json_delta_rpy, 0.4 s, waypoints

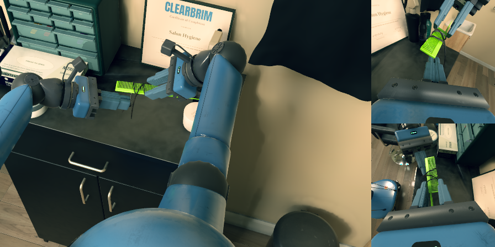R 693 -13 174, 4 73 -68, 95 19 26, 26. L 672 55 118, 43 -83 -36, -88 -47 0, 2. Camera 14 -237 935, 61 12 -78, 28 -96 6

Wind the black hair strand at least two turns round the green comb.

{"right": {"position": {"x": -1.6, "y": 1.0, "z": -5.1}, "rotation": {"roll": 0.0, "pitch": 0.0, "yaw": -0.4}, "grip": 0.00}, "left": {"position": {"x": -37.7, "y": -13.3, "z": 18.8}, "rotation": {"roll": 6.6, "pitch": 3.1, "yaw": 13.4}, "grip": 0.06}}
